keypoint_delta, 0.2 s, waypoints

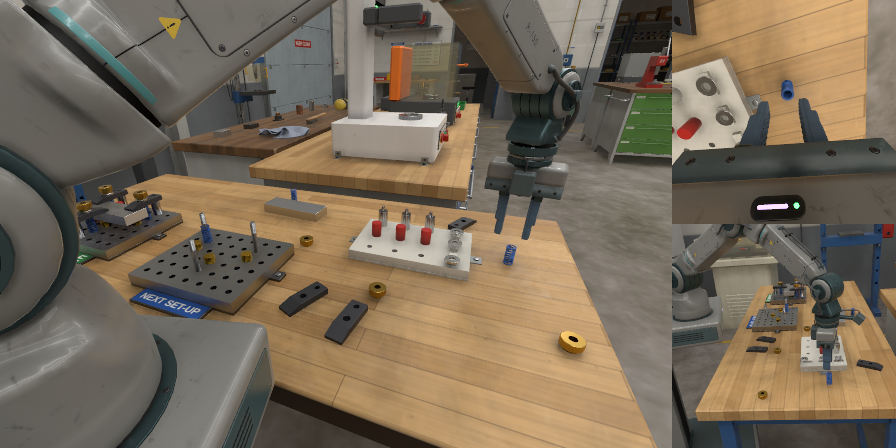R 308 269 516, 0 100 0, 84 0 -54, 33. Base. Camera 342, -1 44 90, 100 3 0

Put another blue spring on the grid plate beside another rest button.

R506510499501500501501500502 B500500500
